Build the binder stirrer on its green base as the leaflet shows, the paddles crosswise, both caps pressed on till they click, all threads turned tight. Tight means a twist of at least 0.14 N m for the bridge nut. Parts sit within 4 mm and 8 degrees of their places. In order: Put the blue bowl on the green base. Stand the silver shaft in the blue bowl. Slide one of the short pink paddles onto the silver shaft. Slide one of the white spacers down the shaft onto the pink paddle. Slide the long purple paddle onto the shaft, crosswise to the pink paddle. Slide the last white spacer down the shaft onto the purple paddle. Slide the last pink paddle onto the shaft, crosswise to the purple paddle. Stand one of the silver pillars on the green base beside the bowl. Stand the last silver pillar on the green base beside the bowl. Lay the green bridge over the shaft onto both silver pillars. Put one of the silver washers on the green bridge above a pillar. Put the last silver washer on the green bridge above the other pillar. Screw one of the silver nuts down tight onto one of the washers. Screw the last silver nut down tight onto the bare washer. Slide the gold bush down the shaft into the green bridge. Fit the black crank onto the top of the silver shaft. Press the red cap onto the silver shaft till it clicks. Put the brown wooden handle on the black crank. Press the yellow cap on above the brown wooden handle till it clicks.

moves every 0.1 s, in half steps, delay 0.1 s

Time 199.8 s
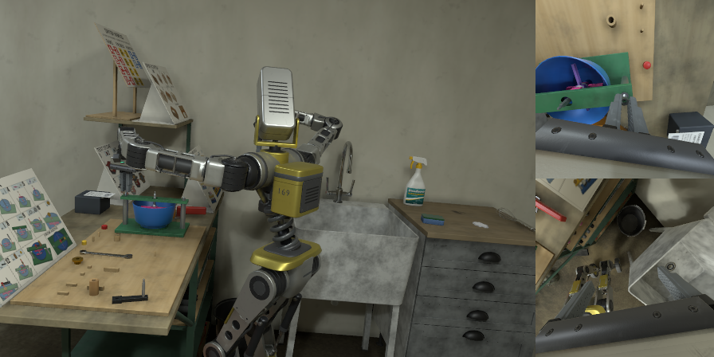C512 R505577728500600500556500583110e575536723 L372609643500600500405500530012e405561579

L501514498
L500508500
hold
hold
L500504500500546500500
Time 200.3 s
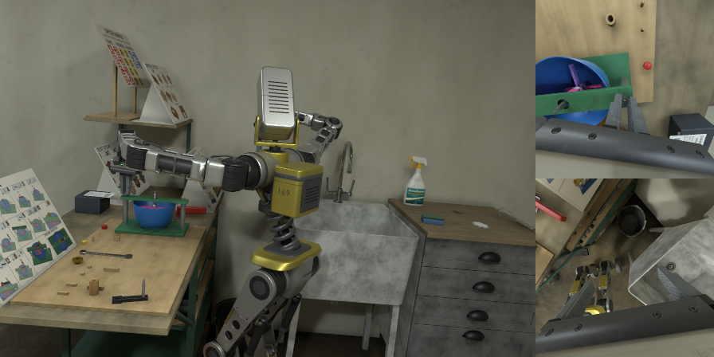C512 R505577728500600500556500583110e575536723 L372611643500600501405500530012e404562579

L500504500500590500500
L501504498500608500500
L501504498500610500500
L501504498499612502500
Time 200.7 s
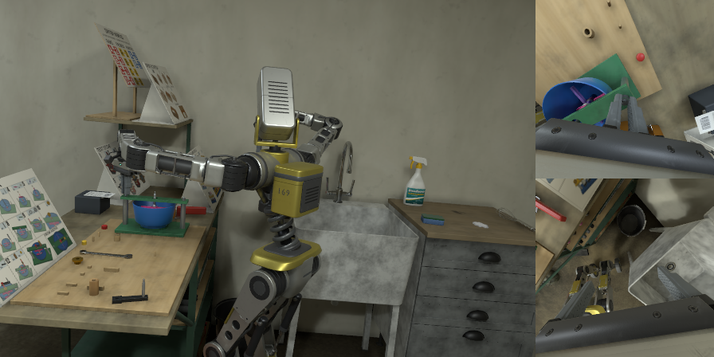C512 R505577728500600500556500583110e575536723 L372611643500600501432500574012e404562579

L501504498499612502500
L501504498498612499500
L501504498498610499500
L501504498500610500500
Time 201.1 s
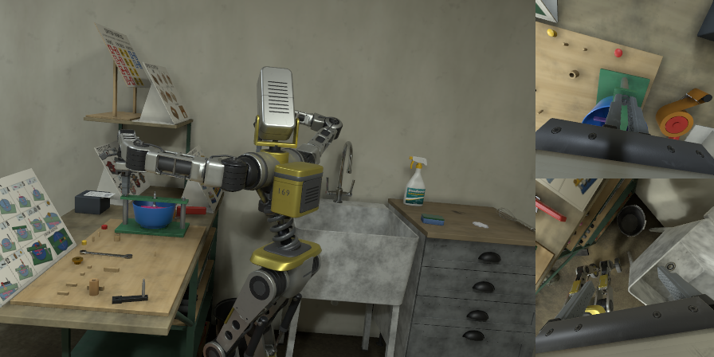C512 R505577728500600500556500583110e575536723 L372611643500600500508500600012e404563579

L501502498500612500500
L501502498498612499500
L501502498500610500500
L501502498500610500500
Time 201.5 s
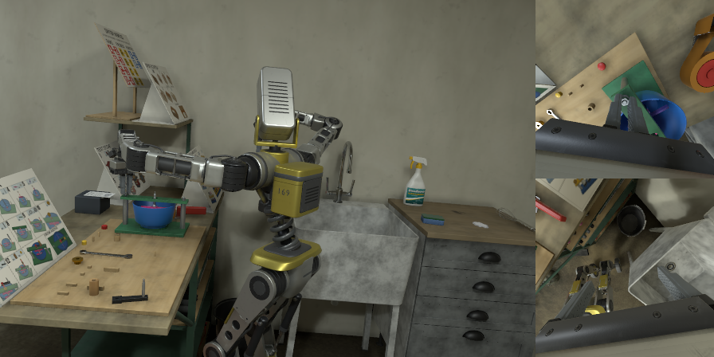C512 R505577728500600500556500583110e575536723 L372611644500600500578500562012e404563579

L501502498500610500500
L501502498500610500500e499494502
L499502497499610502500
L499502497499610502500
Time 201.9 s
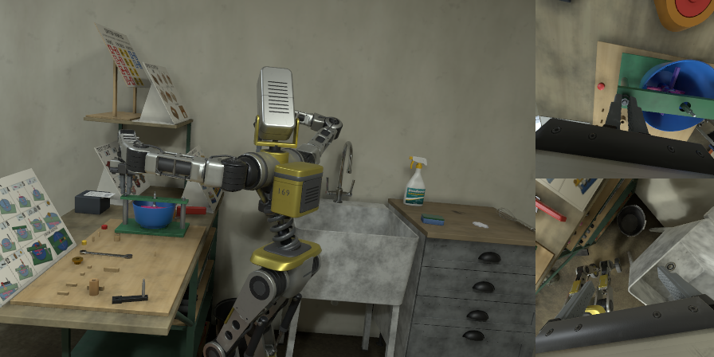C512 R505577728500600500556500583110e575536723 L372611644500600500599500486012e404563579

L499502497498610499500
L499502497498610499500
L499502497499610502500
L499502497499608502500
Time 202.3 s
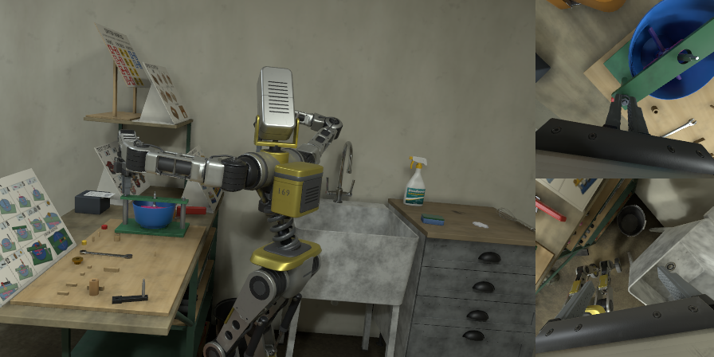C512 R505577728500600500556500583110e575536723 L372611644500600500557500418012e404563579

L499502497500608500500
L498502499500610500500
L498502499500610500500
L498502499500610500500
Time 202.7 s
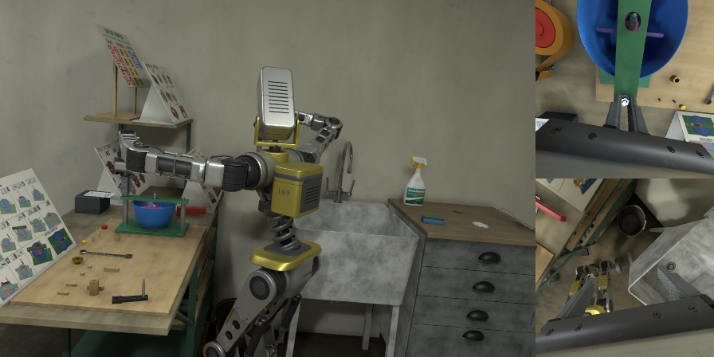C512 R505577728500600500556500583110e575536723 L372611643500600501480501402012e404564579

L500502500499602502500
L500502500499564502500
L500502500500524500500
hold
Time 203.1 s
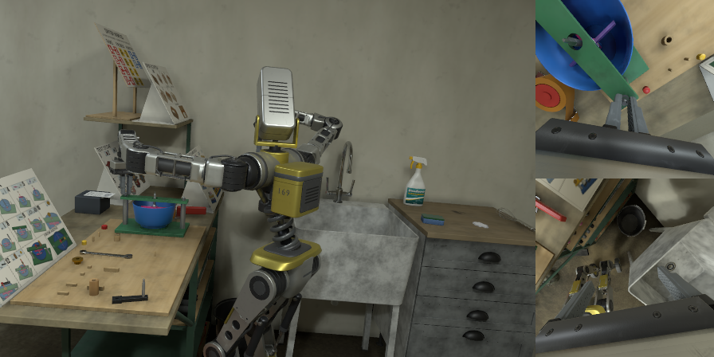C512 R505577728500600500556500583110e575536723 L372611643500600501423500437012e404564579

hold
L500502500500500500510
hold
hold
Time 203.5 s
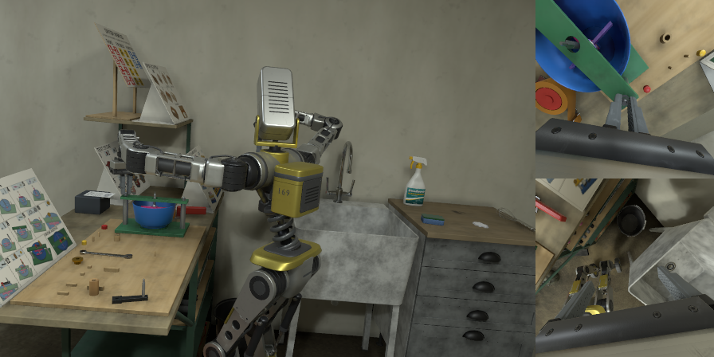C512 R505577728500600500556500583110e575536723 L372611643500600500421500438022e404564579

hold
L500498500500492500500
L500500500500454500500
L500500500500414500500
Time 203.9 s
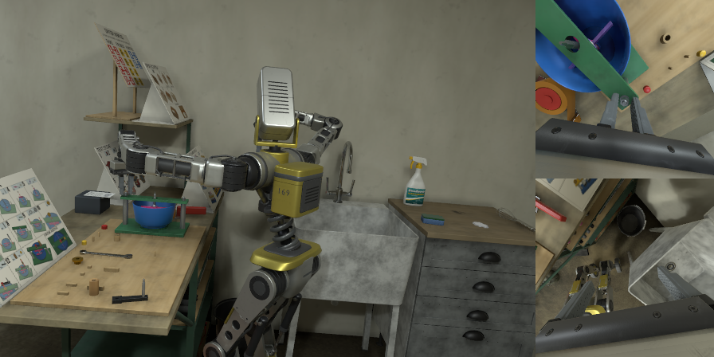C512 R505577728500600500556500583110e575536723 L372612643500600500423500436022e404564579

L500500500500396500500
L500500500500392500500e501492498
L500500500500392500500
L500498500500392500500
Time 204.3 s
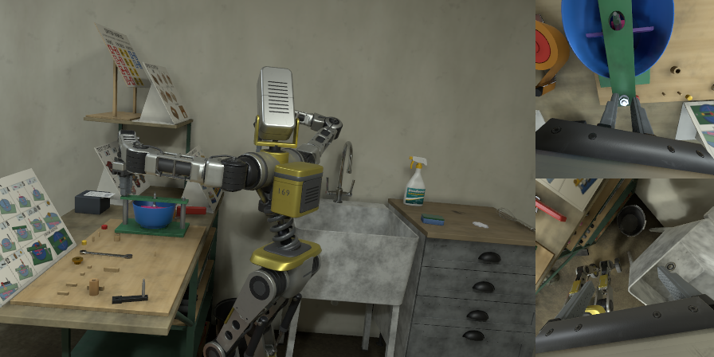C512 R505577728500600500556500583110e575536723 L372612643500600500483500402022e404564579

L500498500500392500500
L500500500500392500500
L500500500500392500500
L500500500500392500500
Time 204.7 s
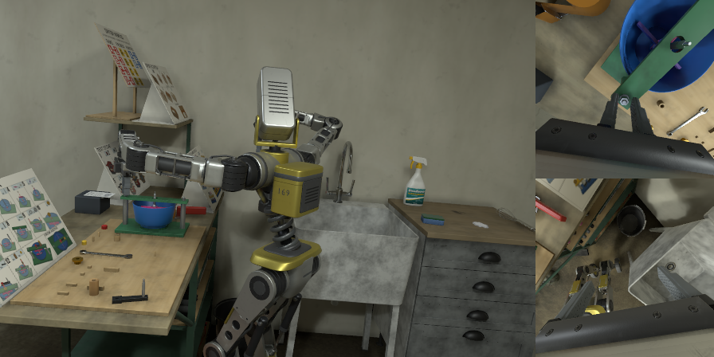C512 R505577728500600500556500583110e575536723 L372612643500600500559500419022e404563579

L500500500500392500500
L500500500500392500500
L500500500500392500500
L500500500502392501500
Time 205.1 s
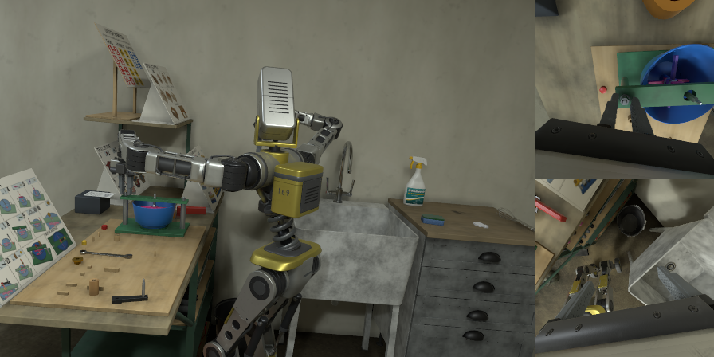C512 R505577728500600500556500583110e575536723 L372612643500600499599500486022e404563579

L500500500500392500500
L500500500500392500500
L502500501500392500500e501490498
L500500500500392500500
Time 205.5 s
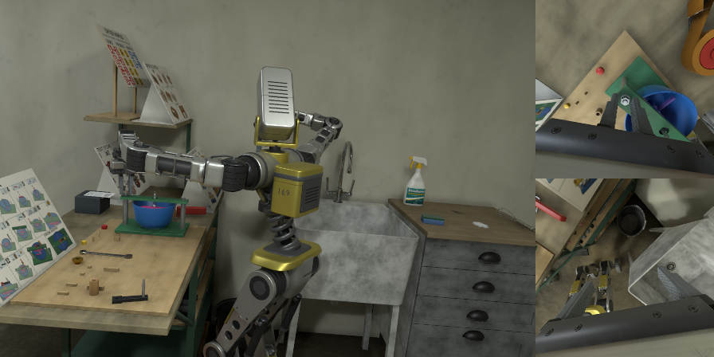C512 R505577728500600500556500583110e575536723 L372612643500600500579500562022e404564579

L498498499500392500500
L500500500500390500500
L500500500500390500500
L500500500500392500500
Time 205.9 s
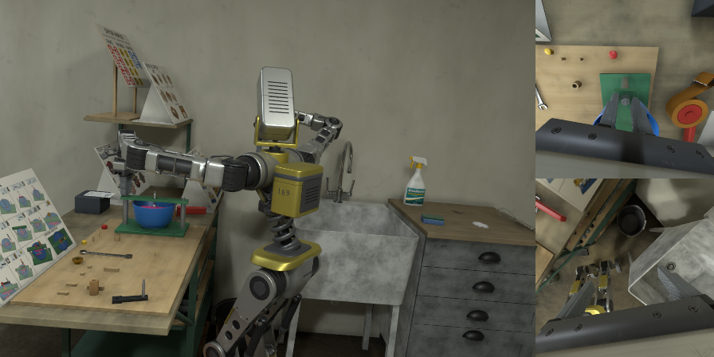C512 R505577728500600500556500583110e575536723 L372611643500600500510500600022e404562579

L500500500500392500500
L500500500500392500500
L500500500500392500500
L500500500500400500500
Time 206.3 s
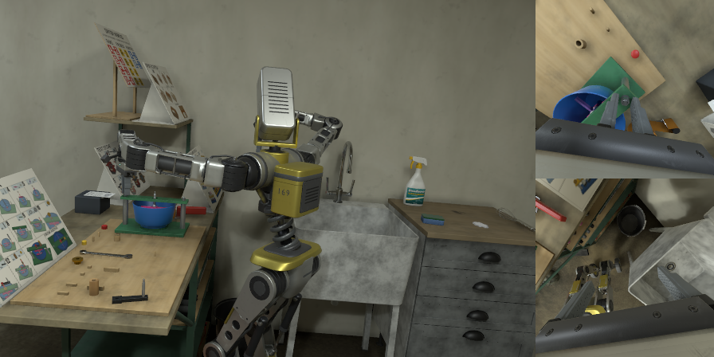C512 R505577728500600500556500583110e575536723 L372611643500600500435500576022e404562579

L500500500500436500500
hold
hold
L500500500500500500478
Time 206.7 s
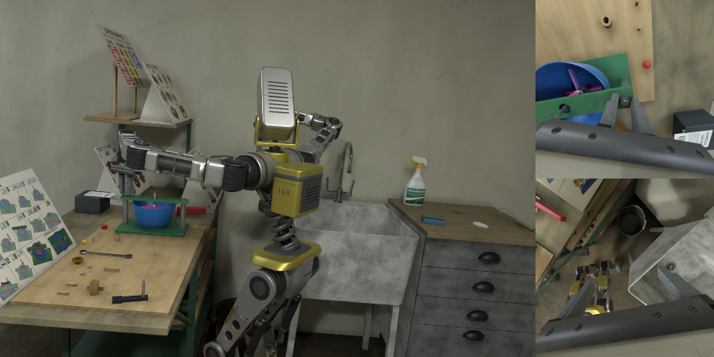C512 R505577728500600500556500583110e575536723 L372611643500600500407500537022e404562579

hold
hold
hold
L502500501500508500500
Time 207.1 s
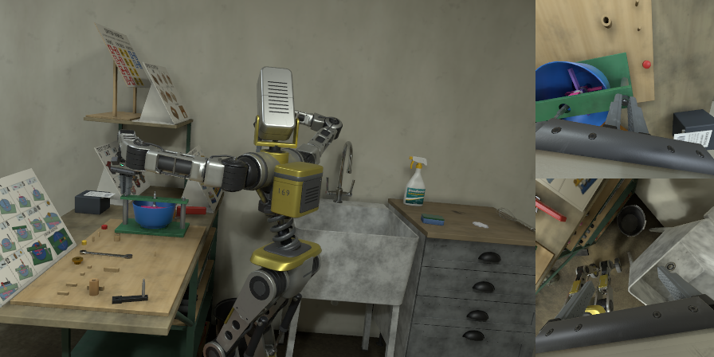C512 R505577728500600500556500583110e575536723 L372611643500600500407500537012e404562579

L502500501500546500500
L502500501500586500500
L502500501498604499500
L503500499498608499500
